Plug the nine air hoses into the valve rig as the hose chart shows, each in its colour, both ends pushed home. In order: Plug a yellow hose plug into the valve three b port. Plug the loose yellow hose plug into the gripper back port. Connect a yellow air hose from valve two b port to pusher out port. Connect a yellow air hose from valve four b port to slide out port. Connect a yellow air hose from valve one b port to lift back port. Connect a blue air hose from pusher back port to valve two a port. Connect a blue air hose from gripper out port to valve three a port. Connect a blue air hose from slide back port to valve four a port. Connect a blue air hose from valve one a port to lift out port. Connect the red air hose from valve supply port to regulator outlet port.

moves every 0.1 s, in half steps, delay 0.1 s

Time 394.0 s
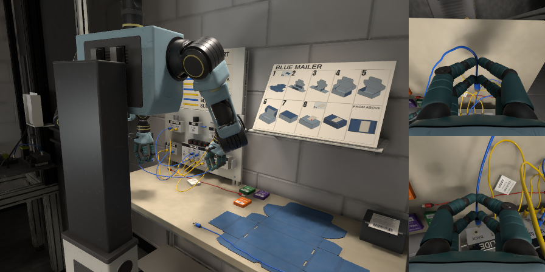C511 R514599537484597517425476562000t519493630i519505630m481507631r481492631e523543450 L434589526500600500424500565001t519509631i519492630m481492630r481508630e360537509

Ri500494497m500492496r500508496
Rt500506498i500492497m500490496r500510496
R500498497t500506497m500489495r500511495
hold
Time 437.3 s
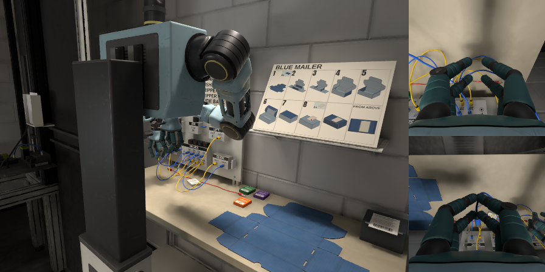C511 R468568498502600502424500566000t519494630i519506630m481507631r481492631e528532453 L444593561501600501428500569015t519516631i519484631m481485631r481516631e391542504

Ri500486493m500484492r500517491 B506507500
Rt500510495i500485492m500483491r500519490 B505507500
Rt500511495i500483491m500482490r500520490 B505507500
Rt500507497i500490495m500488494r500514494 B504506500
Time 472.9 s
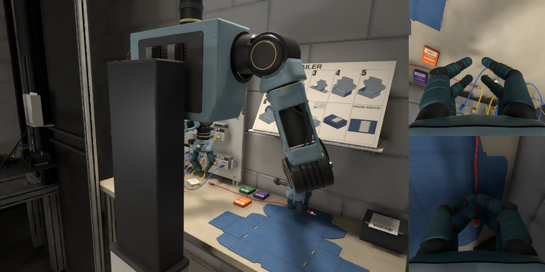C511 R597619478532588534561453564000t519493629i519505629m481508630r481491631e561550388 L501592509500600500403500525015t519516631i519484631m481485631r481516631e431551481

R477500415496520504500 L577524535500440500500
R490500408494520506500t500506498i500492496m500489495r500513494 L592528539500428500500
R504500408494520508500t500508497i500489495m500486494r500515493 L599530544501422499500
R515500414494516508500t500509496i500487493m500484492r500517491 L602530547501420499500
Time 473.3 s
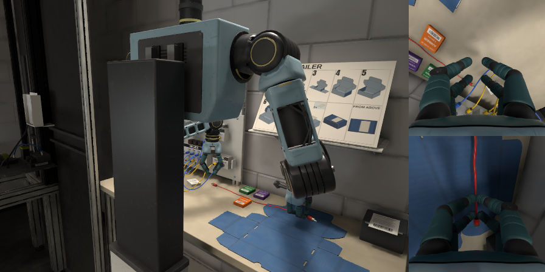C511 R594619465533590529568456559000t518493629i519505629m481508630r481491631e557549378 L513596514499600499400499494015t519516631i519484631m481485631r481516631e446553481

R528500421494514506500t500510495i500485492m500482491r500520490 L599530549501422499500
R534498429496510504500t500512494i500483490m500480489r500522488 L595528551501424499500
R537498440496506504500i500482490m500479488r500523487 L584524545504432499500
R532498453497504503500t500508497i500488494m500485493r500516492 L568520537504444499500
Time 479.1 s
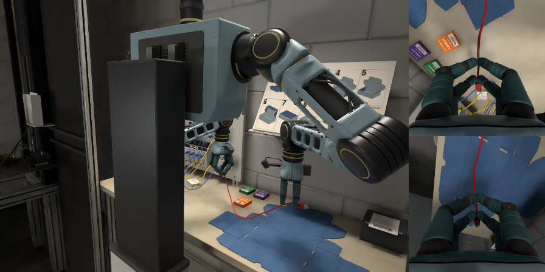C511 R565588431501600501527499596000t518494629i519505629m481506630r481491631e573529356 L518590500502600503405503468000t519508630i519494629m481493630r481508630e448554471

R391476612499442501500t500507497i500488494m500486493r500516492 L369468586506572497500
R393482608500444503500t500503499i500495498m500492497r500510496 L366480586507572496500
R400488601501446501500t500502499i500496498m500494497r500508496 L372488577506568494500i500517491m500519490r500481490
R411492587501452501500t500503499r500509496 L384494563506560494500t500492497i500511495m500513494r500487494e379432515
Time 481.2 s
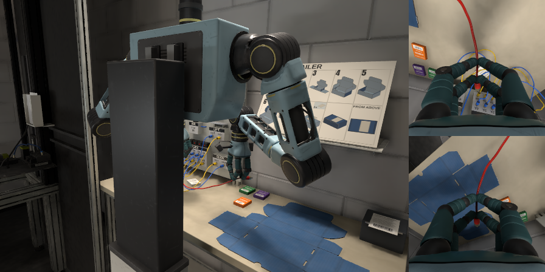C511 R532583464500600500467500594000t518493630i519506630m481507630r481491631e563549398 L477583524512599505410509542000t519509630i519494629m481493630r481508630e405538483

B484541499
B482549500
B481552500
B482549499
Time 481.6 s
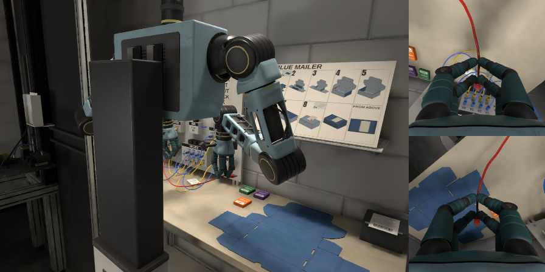C511 R515583470500600500467500594000t518493630i519506630m481507630r481491631e546549404 L461583529512599505410509542000t519509630i519494629m481493630r481508630e388538488

B484541499
B488530499
B494517500
hold
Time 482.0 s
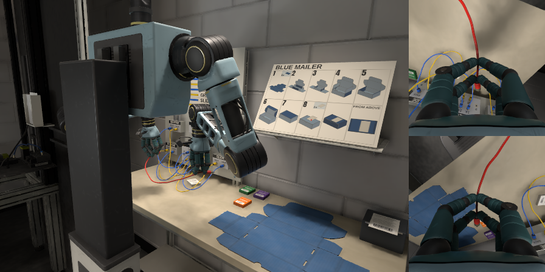C511 R496583477501600500467501594000t518493630i519506630m481507630r481491631e528549410 L442584537513599504410510543000t519509630i519494629m481493630r481508630e371539495

L507498496
hold
hold
hold
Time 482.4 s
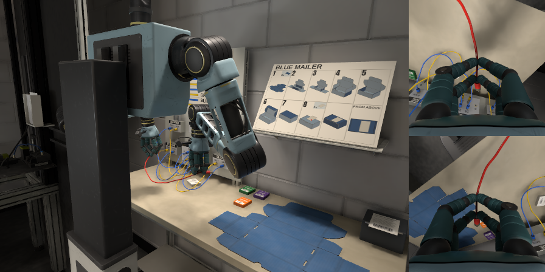C511 R497583477500600500467500594000t518493630i519506630m481507630r481491631e527549411 L442583537512599505410509543000t519509630i519494629m481493630r481508630e370539496

hold
hold
hold
hold
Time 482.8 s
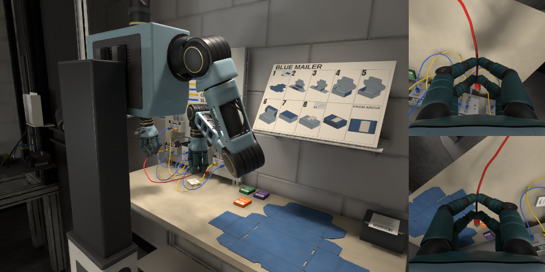C511 R496583478500600500467500594000t518493630i519506630m481507630r481491631e527549411 L441583537512599504410509543000t519509630i519494629m481493630r481508630e369538496

R488502525500492500500 L498512535501514499500
R473504553500484500500 L492528576502528496500
R458504584500476500500 L494544619500538494500
R452504601501472501500 L504552637499538490500t500493497i500509496m500511495r500489495
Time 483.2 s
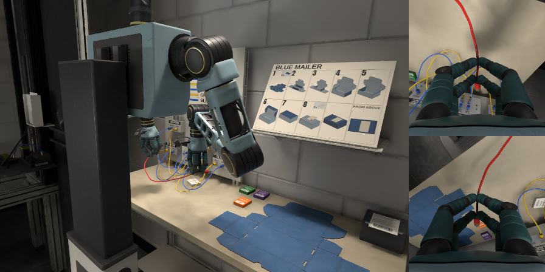C511 R494583481500600500463500593000t518493630i519506630m481507630r481491631e526549416 L441585542513599504413510549000t519509630i519494629m481493630r481508630e370538499

R453506611501468501500 L530556639496528484500t500492497i500511495m500513494r500487494e562512579
R457506612503466500500 L558554625493516481500t500490495i500514493m500516492r500484492
R470506608503462500500 L576542607493506481500t500489495i500515492m500517491r500483491
R485506603504458502500 L580528590496500487500t500492497i500511495m500513494r500487494
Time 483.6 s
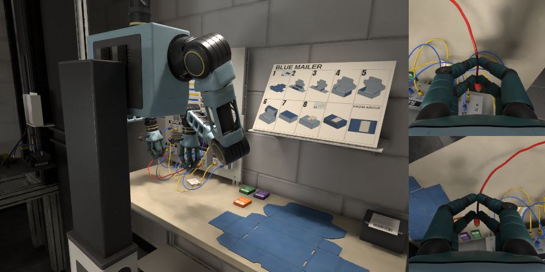C511 R486585501500600499447501585000t518493630i519506630m481507630r481491631e520546434 L445596566521598497425518564000t519508630i519494629m481493630r481508630e379539514

R495506593504458502500 L567512571t500496499i500505498m500507497r500493497
R501506579504464502500 L554502554t500497499i500504499m500506498r500494498
R502502551503476500500 L532498531503500497500m500506497
L514496512t500495498i500506498m500508497r500492497
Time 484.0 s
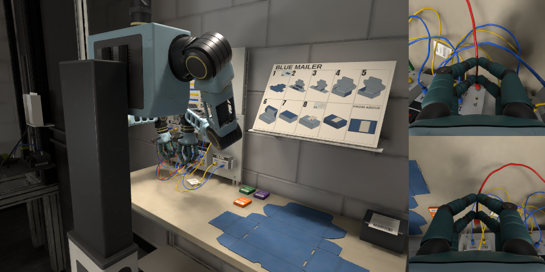C511 R484586518500600499428501569000t518493630i519506630m481507630r481491631e516539449 L458600580526596494426524563000t519508630i519493629m481493630r481508630e395540524

R500498503 L503496500t500494498i500508497m500510496r500491496
Lt500493497i500509496m500511495r500489495
Lt500494498i500508497m500510496r500490496
hold
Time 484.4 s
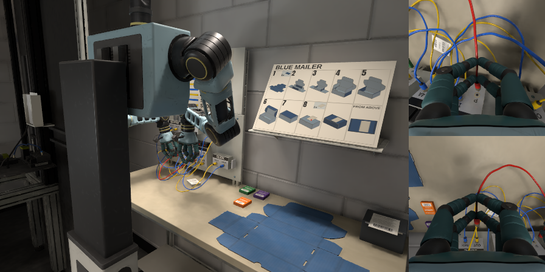C511 R484586521500600500424501565000t518493630i519506630m481507630r481491631e516537452 L459600582527596495427524564000t519508630i519494630m481493631r481508630e397540525

Lm500510495
L501498499i500509496
R502500496 L501498499t500493497
Lt500495498i500506498m500508497r500492497
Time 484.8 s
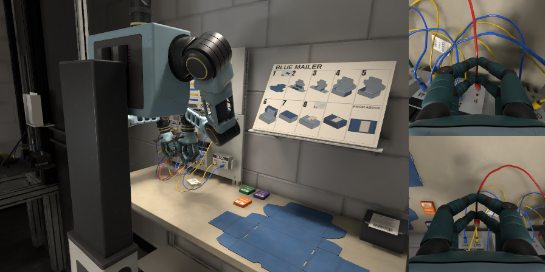C511 R484586521500600500424500565000t518493630i519506630m481507630r481491631e516537451 L460600582527596495427524564000t519508631i519494630m481493631r481508631e397540525

hold
Li500507497m500508496
Lt500494497i500508496m500510495r500490495
Lt500493497i500509496m500511495r500489495
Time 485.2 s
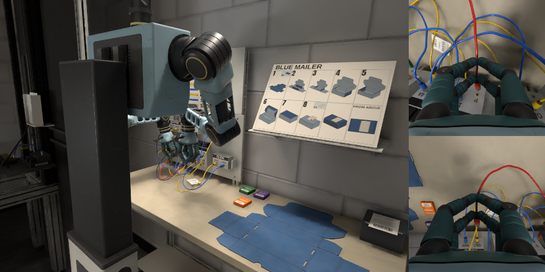C511 R484587521500600500424500565000t518493630i519506630m481507630r481491631e516537451 L460600582527596495427524564000t519508631i519494630m481493631r481508631e397540525

hold
Lt500495498i500506497m500508496r500492497
L504498504501504501500
L512496516500510503500i500507497
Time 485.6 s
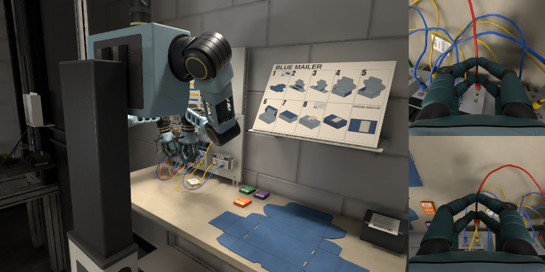C511 R484587521500600500424500565000t518493630i519506630m481507630r481491631e516537451 L460600583527596495427524564000t519508631i519494630m481493631r481508631e397540525

L518496525500512503500t500494498i500508497m500510496r500491496
L519500523t500493497i500509496m500511495r500489495
L515502516i500511495m500512494
R500498497 L513504507i500510496m500511495
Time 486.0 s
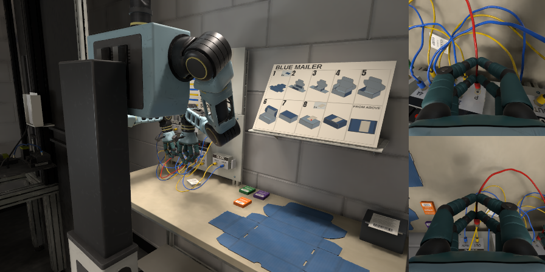C511 R484587521500600500424500565000t518493630i519506630m481507630r481491631e516537451 L462600586526596493430523568000t519507631i519493630m481493631r481507631e402538529

L508504503t500495498i500507497m500509496r500492497
L507502504m500508496
L506498503i500508497m500509496r500491496
L504498502i500507497r500492497
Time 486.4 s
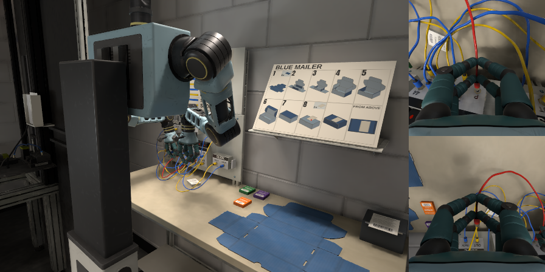C511 R484587521500600500424500565000t518493630i519506630m481507630r481491631e516537451 L464601588525596493430523568000t519507631i519493630m481493631r481507631e405537530

hold
hold
hold
Lm500509496
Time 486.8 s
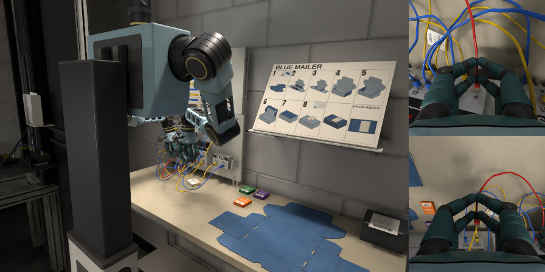C511 R484587521500600500424500565000t518493630i519506630m481507630r481491631e516537451 L464601588525596493430523568000t519507631i519493630m481492631r481507631e406537531

hold
hold
L504496502
L504496504
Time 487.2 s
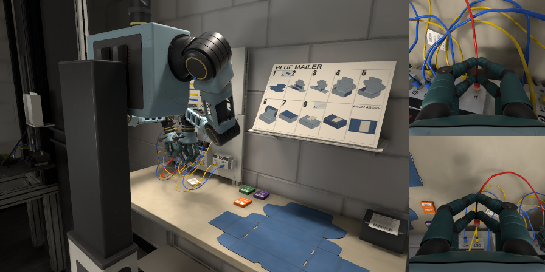C511 R484587521500600500424500565000t518493630i519506630m481507630r481491631e516537451 L464601588525596493430523568000t519507631i519493630m481492631r481507631e406537531

L507496507
L510498507
L513498507501500499500
L514498509
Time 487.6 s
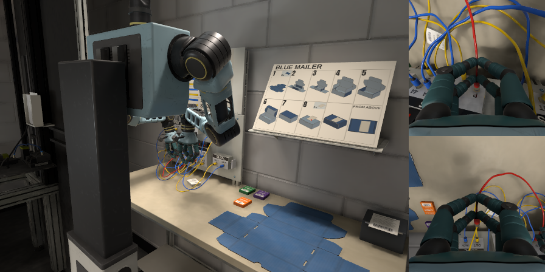C511 R484586521500600500424500565000t518493630i519506630m481507630r481491631e516537451 L464601589525597493430523568000t519507631i519494630m481492631r481507631e407537531

L512498510
L511498509
hold
hold
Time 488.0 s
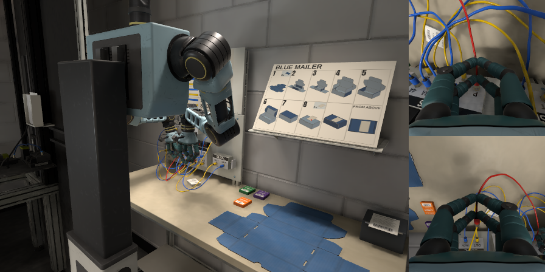C511 R484586521500600500424500565000t518493630i519506630m481507630r481491631e516537452 L465601590525596493430523568000t519507630i519494630m481495630r481505630e408536532

L510498507
Lr500494497
hold
hold
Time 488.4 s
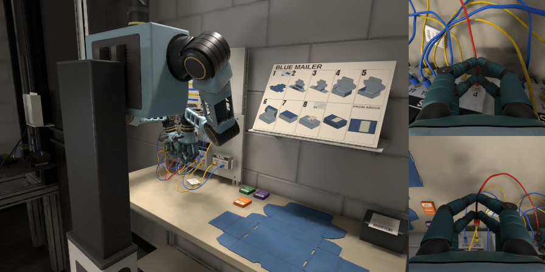C511 R484586521500600500424500565000t518493630i519506630m481507630r481491631e516537452 L465601590525596493430523568000t519507630i519494630m481495630r481505630e409536532

hold
hold
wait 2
L510496507
L510494507
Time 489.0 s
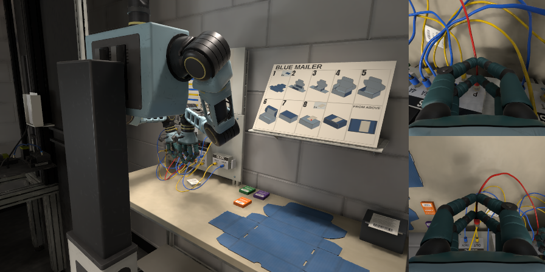C511 R484586521500600500424500565000t518493630i519506630m481507630r481491631e516537452 L465601590525597493430523568000t519507630i519494630m481495630r481506630e409536532

hold
L510492507
L510492507
L510492507
